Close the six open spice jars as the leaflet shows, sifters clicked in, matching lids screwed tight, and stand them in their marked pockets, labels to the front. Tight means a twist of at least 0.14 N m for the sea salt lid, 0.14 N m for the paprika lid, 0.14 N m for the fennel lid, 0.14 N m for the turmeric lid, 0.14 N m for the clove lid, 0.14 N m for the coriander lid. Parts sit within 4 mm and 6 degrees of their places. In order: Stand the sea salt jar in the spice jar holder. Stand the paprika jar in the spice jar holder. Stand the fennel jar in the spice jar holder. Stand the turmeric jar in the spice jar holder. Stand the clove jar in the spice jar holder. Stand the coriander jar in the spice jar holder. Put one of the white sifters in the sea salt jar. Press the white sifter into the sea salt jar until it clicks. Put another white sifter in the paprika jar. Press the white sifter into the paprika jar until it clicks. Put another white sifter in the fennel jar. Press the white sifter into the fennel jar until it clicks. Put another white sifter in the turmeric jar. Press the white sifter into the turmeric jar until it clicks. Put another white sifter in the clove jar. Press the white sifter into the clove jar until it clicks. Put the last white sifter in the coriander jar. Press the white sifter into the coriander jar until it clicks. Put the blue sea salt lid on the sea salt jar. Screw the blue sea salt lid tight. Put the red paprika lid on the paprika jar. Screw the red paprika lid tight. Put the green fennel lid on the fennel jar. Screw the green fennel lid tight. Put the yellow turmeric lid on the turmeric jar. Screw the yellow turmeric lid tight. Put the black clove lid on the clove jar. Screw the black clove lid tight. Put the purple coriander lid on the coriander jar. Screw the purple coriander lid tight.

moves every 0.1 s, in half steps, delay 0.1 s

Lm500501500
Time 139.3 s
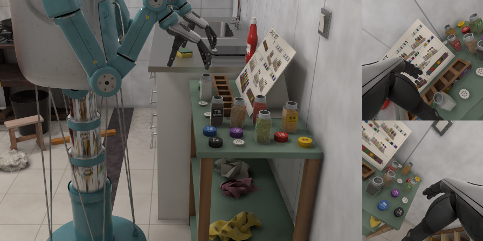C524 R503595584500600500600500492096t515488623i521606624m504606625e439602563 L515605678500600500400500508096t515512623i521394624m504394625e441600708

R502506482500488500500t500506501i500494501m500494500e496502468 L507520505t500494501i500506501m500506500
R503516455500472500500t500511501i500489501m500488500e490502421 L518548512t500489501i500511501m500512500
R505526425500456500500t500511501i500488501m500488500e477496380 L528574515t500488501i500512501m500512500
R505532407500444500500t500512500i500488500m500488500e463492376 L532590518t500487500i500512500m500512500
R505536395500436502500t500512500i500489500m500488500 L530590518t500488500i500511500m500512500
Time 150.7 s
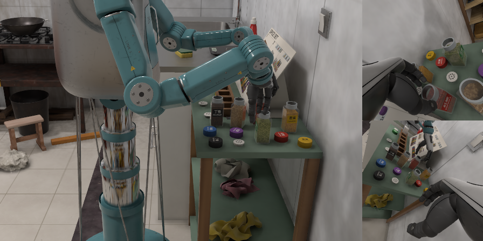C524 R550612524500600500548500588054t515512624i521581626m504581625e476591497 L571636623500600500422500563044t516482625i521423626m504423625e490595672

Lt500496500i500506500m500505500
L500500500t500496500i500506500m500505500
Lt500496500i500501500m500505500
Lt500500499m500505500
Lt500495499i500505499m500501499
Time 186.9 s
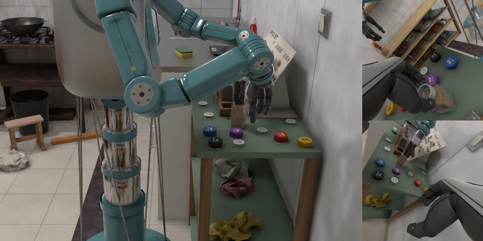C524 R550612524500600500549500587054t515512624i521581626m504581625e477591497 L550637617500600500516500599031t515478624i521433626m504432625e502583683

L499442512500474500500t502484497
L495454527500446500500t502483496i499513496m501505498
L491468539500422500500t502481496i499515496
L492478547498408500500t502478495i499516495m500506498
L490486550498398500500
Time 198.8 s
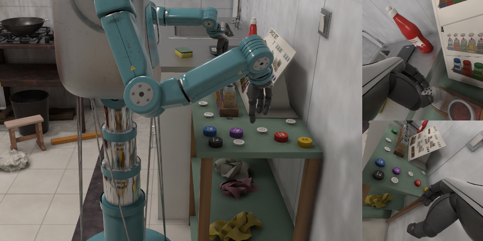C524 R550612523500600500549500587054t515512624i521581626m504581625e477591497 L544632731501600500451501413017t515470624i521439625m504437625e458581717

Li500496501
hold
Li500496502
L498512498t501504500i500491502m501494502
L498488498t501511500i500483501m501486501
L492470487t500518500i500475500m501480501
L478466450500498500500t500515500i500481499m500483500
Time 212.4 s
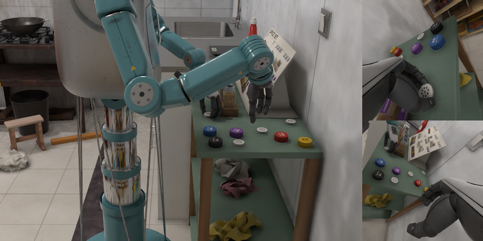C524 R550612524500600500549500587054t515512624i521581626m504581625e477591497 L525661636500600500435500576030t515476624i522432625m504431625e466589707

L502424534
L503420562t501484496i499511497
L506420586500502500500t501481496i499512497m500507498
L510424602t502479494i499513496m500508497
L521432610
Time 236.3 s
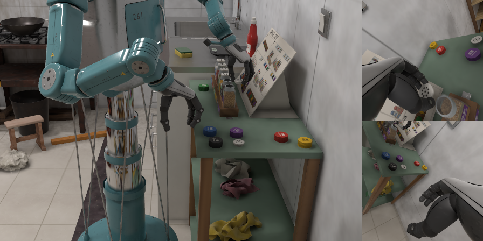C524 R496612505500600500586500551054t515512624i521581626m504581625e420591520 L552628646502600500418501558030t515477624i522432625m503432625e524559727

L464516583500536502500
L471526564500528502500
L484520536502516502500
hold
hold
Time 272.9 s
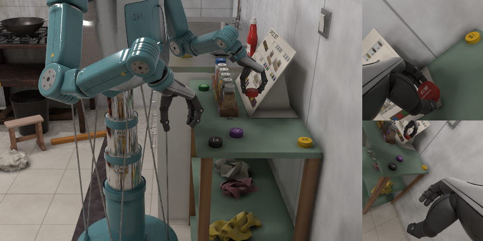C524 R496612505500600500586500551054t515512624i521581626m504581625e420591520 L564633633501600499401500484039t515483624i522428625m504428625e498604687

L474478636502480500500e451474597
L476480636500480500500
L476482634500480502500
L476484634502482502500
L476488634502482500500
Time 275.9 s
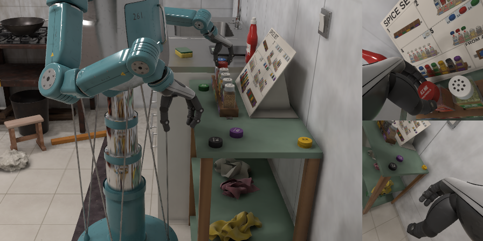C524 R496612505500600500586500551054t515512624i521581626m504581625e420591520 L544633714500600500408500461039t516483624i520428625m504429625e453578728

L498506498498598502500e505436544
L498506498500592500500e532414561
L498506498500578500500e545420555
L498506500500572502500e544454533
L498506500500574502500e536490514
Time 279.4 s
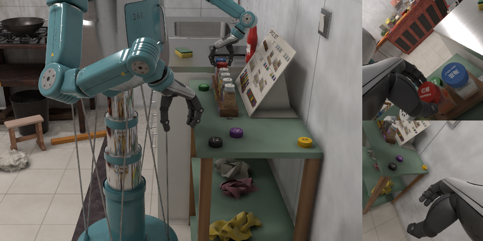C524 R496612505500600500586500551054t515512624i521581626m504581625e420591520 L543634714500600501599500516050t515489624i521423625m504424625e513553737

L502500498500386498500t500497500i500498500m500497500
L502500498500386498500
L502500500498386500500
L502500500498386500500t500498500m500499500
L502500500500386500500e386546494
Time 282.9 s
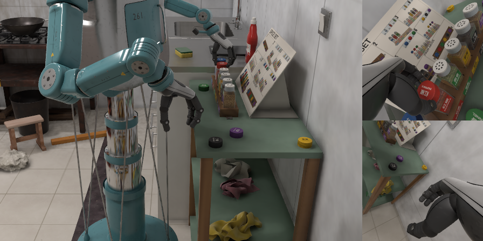C524 R496612505500600500586500551054t515512624i521581626m504581625e420591520 L544634713500600500410499544039t515482624i521427625m504429625e458561740

L498500498498594500500e542560483
L496500497498604500500e560558483
L496502497500608500500
L498502498502610502500
L498502500502610502500
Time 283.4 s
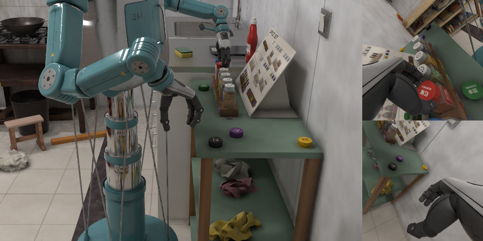C524 R496612505500600500586500551054t515512624i521581626m504581625e420591520 L544634713500600500486500599039t515482624i521427625m504429625e473567740

L498502500500610502500
L496502500500608500500
L496502502500608500500e594456493
L496502502502606500500
L498502502502600500500
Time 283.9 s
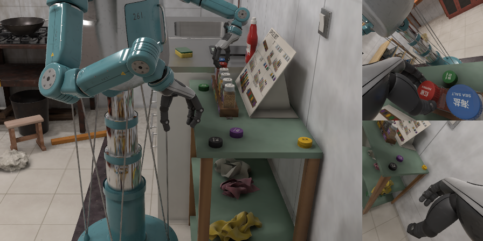C524 R496612505500600500586500551054t515512624i521581626m504581625e420591520 L543634713500600500570500571039t515483624i521427625m504429625e500559740

L498500502500584502500
L498500502500562502500
L500500502500532500500t499485497i500509498m500505498
L500500500500510500500t498483497i500510498
L498500500500502500500t498482497i500511498
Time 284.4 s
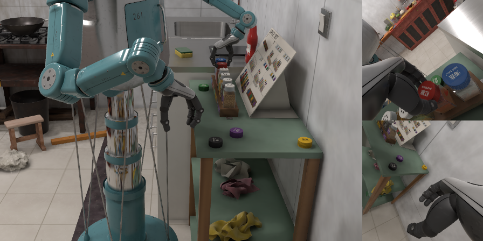C524 R496612505500600500586500551054t515512624i521581626m504581625e420591520 L543634714500600501599499513039t517483624i521427625m504430625e511555737

hold
Lt497482497
L500500500500504500500t498479496i500513497m501506498
L500500500500516500500t498476495i500515497m501507498
L500500500500528500500
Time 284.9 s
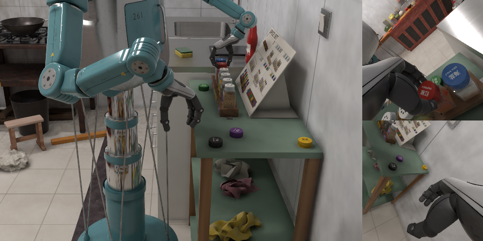C524 R496612505500600500586500551054t515512624i521581626m504581625e420591520 L543634714501600501599499512039t517483624i521427625m504430625e511555737

L498500500500534500500i499515496
L498500502500536500500t497476494
L500500502500536500500
L500500502500532500500
L500500500500520502500
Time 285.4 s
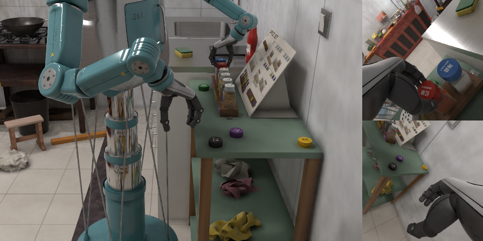C524 R496612505500600500586500551054t515512624i521581626m504581625e420591520 L543634714501600500598499481038t518482624i521427625m504430625e513554736

Lt494476494
L498500502500504500500
Lt491477494
hold
Lt495484497i500511498m501505498
Lt498495500i500503500m500501500
L498498502t500501500i500499500m500499500
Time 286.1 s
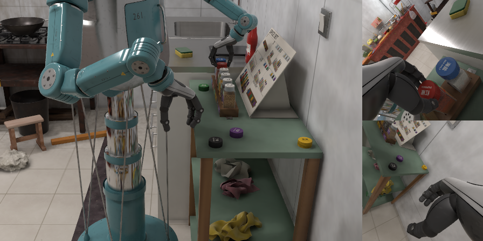C524 R496612505500600500586500551054t515512624i521581626m504581625e420591520 L543634714501600500597499476039t520482624i520427625m504430625e514554736

L500496502i500499500m500498500
L500490500t499501500i500498500m500498500
L500468500t499501500i500497500m500498500
L498452500500496500500t499505500i500494500m500492500
L488460499500476500500t497510500i500489500m501486500e486470516
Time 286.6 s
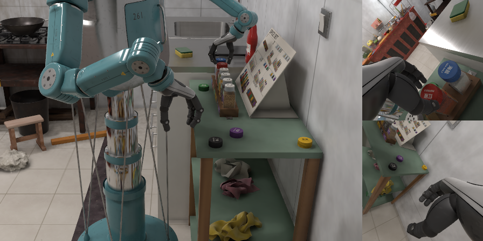C524 R496612505500600500586500551054t515512624i521581626m504581625e420591520 L543631714501600500597500475044t520485625i521424625m503428625e514551737

L478474503500458500500t497507500
L469486508498438500500t497504500
L461498511498416500500t498500500
L455514509500400502500
L454528506500392502500e392554505
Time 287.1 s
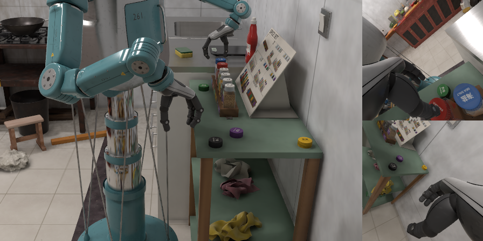C524 R496612505500600500586500551054t515512624i521581626m504581625e420591520 L535625715501600500596499529064t516493625i521414625m504414625e501554742

L460544501500390500500e386560492
L465560496500390500500e386566477
L473572491500394500500e395562466
L481576490500402500500
L487574490500414498500
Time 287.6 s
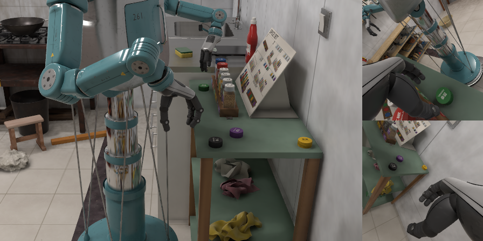C524 R496612505500600500586500551054t515512624i521581626m504581625e420591520 L526640715500600500527500596064t516493625i521414625m504414625e472571738

L489566489500430498500
L493546491500452498500
L498522496
L500506500500496500500
L500500500
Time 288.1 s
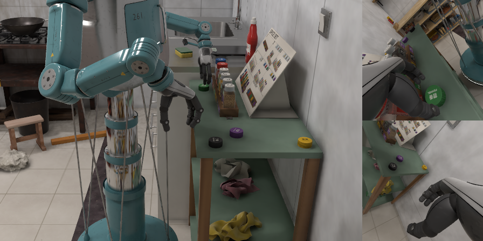C524 R496612505500600500586500551054t515512624i521581626m504581625e420591520 L524652713500600500482500598064t516493625i521414625m504414625e458580729

hold
L500510500t499496500i501504500m500505500
L500528500
L500538500i500505500m500505500
L500534500t500496500i500505500m500505500
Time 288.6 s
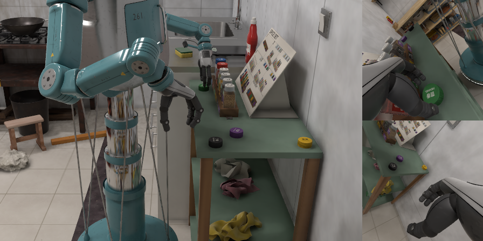C524 R496612505500600500586500551054t515512624i521581626m504581625e420591520 L524656713500600500482500598057t515490625i521417625m504418625e459581728

L498522500i500505500m500505500
L500510498t500496500i500505500m500505500
Lt500496500i500505500m500505500
L500500500t500496500i500505500m500505500
Lt500496500i500505500m500505500
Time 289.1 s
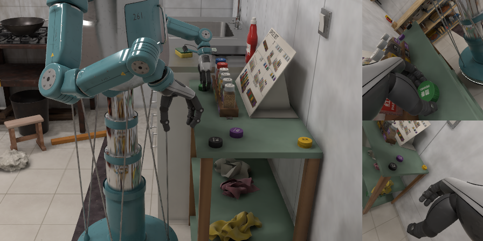C524 R496612505500600500586500551054t515512624i521581626m504581625e420591520 L524660713500600500482500598044t515485625i521425626m504425625e460583726

Lt500501500i500506500m500501500
Lt500495499i500502499m500501499
Lt501488498i500505499m500503499
L500484500t501481497i499508498m500505499
L500456500t501482497i499510498m500506499
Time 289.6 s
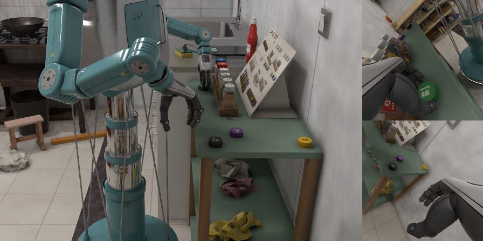C524 R496612505500600500586500551054t515512624i521581626m504581625e420591520 L524659713500600500482500598041t515483624i521427625m504427625e460583726

L505424495500480500500t501482497i499512498m500508498
L510398485500446500500
L519388474500418500500
L532392464498402500500e429510450
L545410458498394500500e454538433
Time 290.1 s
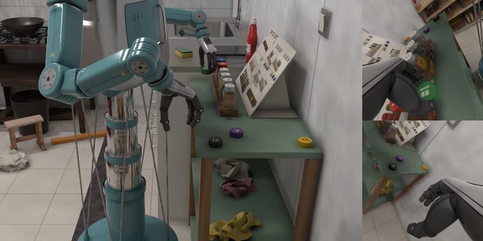C524 R496612505500600500586500551054t515512624i521581626m504581625e420591520 L527636709500600501442499582040t515482624i521428626m504428625e448577726

L559438455500392500500e488566421
L567470456500398498500e520578419
L564504462500412498500e535564437
L549524472500436498500e534540464
L526520485500470498500e518518484
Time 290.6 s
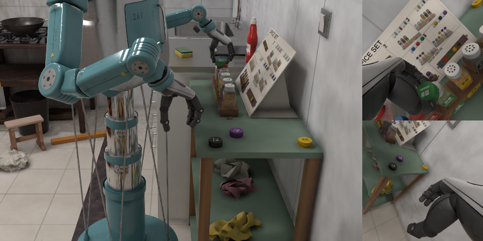C524 R496612505500600500586500551054t515512624i521581626m504581625e420591520 L542627698500600500400500507040t515482624i521428626m504428625e448592708

L507508495500492498500e503506496
hold
hold
hold
hold
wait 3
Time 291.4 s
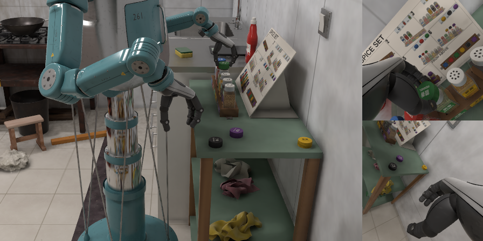C524 R496612505500600500586500551054t515512624i521581626m504581625e420591520 L544629697501600500400501499040t515482624i521428626m504428625e450594706

L500502500498500498500e495494507
L502506498498500496500e493490511
L502508498498500498500e495492509
L500510500e497494506
L500512500e497496506
L500512500e497496506
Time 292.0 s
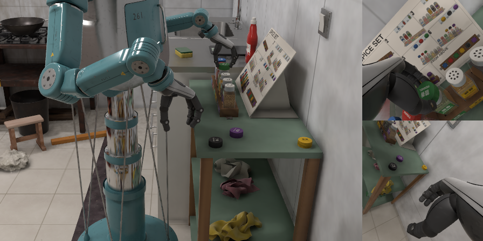C524 R496612505500600500586500551054t515512624i521581626m504581625e420591520 L545630697502600499400502499040t515482624i521428626m504428625e449593708

L500512500e499496506
L500512500e499496506
L500510500e499496506
L500506500e498496504
Le498498502
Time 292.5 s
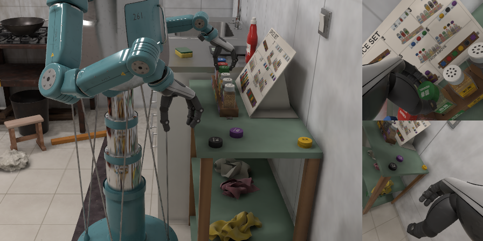C524 R496612505500600500586500551054t515512624i521581626m504581625e420591520 L545633697502600499400502499040t515482624i521428626m504428625e449592710

hold
Lt500482496
L498504500500504500500
L498504500500528500500
L498504500500556500500
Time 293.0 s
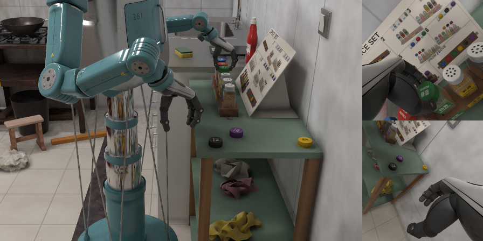C524 R496612505500600500586500551054t515512624i521581626m504581625e420591520 L545633696502600499400502503039t515482624i521428626m504428625e448591710

L498504500500584500500
L498504500500602502500e573392624
L498506500500608502500e594404597
L498506500500608502500e593452551
L498504500500612502500e593488521
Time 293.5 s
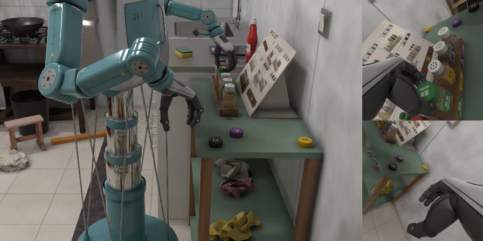C524 R496612505500600500586500551054t515512624i521581626m504581625e420591520 L544633696500600499435501576039t515482624i521428626m504428625e462569737

L498504500498616500500
L498504500498618500500
L498504500500616502500
L498504500500616502500
L498504502500618502500e623456483
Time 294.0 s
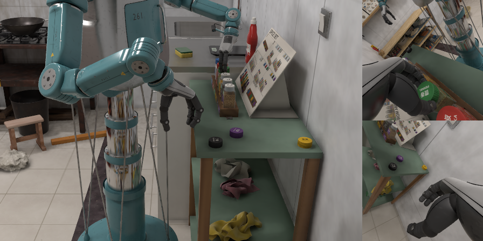C524 R496612505500600500586500551054t515512624i521581626m504581625e420591520 L544633696499600499533501594040t515483624i521428626m504428625e490565740

L498504504500616502500
L499504506502616500500
L498504504500616500500
L500504502500616500500
L500504500502614500500e541510469
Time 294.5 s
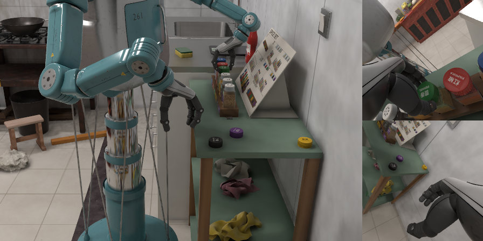C524 R496612505500600500586500551054t515512624i521581626m504581625e420591520 L544634697499600501596501528040t514483624i521429625m504428625e514560734

L500504502502610500500e540490477
L500504502500594502500e530484484
L500504500500574502500
L500504502500544500500
hold
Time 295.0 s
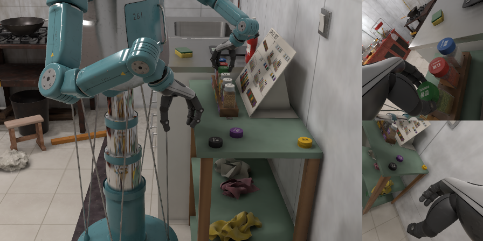C524 R496612505500600500586500551054t515512624i521581626m504581625e420591520 L544634697500600502579502439040t515483624i521429625m504428625e522559728

L500502500500504500500
hold
hold
hold
L498504500e494512499
Le490520499
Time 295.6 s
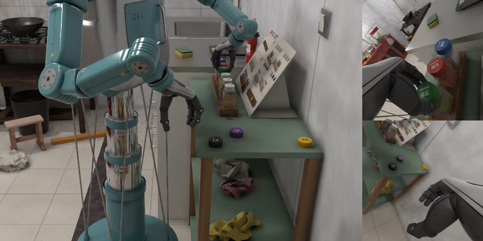C524 R496612505500600500586500551054t515512624i521581626m504581625e420591520 L544634697500600502577501437040t514483624i521429625m504428625e522559728

L498502500t500491499i500505499m500503499
L500500500t500499500i500500501m500501500e492514499
Lt500501500i500499500m500499500
Lt500501500i500498500m500498500
L498502500500486500500t500501500m500497500
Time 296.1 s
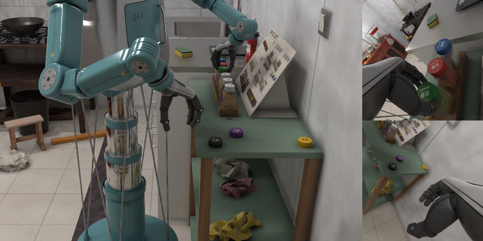C524 R496612505500600500586500551054t515512624i521581626m504581625e420591520 L544634698500600502577501437043t514485624i521427626m504427625e520563728

L498502498500460500500t500502500i500497500m500497500
L500500498500432500500t500504500i500496500m500497500
L500500500500410500500i500497500
L500500500500398500500t501500500i500496500m500497500
L498500498500392500500t501497500m500497500
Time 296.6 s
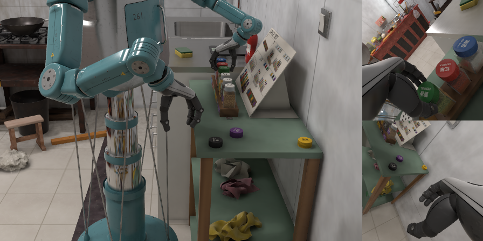C524 R496612505500600500586500551054t515512624i521581626m504581625e420591520 L543634697499600502599501487051t514489624i521423626m504423625e519562730

L500498498498396500500e474462533
L502498500498406500500
L502500498498416500500e467466530
L500500496500416500500e443496529
L500500498500412500500
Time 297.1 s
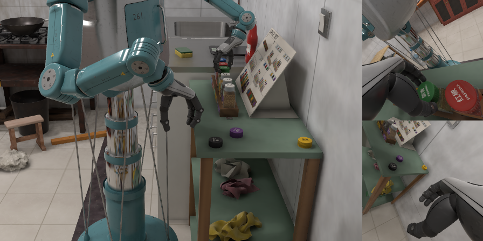C524 R496612505500600500586500551054t515512624i521581626m504581625e420591520 L544634696498600500573502569051t515486624i521420626m504421625e512553738

L500500502500406498500
L500500502500398498500e383544516
L500500500500392500500e367562500
L502500500500390500500e362574478
L502500500500390500500e373562467
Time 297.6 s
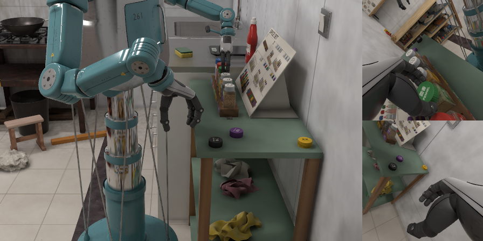C524 R496612505500600500586500551054t515512624i521581626m504581625e420591520 L544634696499600499499501600051t515486624i521420626m504421625e485562742

L502500498500388498500
L502500498500388498500e399544450
L502500498498390498500
L502500498498390498500e422594385
L502500498500390500500e446598370
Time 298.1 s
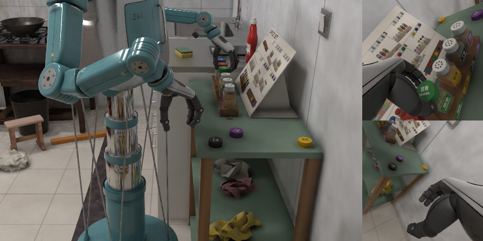C524 R496612505500600500586500551054t515512624i521581626m504581625e420591520 L544634697501600498409502542051t515486624i521420626m504421625e455577729

L502502498500390502500e479574392
L502502498500392502500e507550427
L502500500500402500500e527538456
L502500500502420500500e540528479
L502500498502444500500e538518495
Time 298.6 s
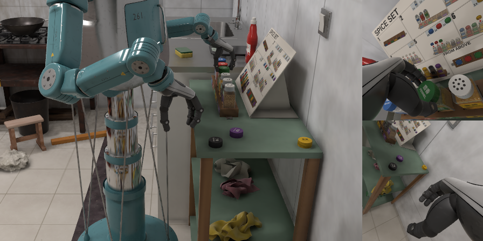C524 R496612505500600500586500551054t515512624i521581626m504581625e420591520 L544634697503600499414502450051t515486624i521420626m504421625e451595705

L502500498502474500500
hold
L500500498500500502500
hold
hold
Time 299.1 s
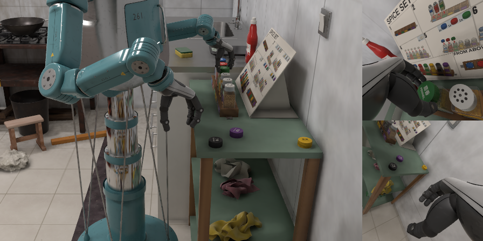C524 R496612505500600500586500551054t515512624i521581626m504581625e420591520 L545634697503600500424502435051t515486624i521420626m504421625e456598704

L500502500t500495500i500505500m500505500e501494512
Le504492518
Lt500495500i500506499m500505500
Lt500501500i500506499m500505500
Li500501500m500505500
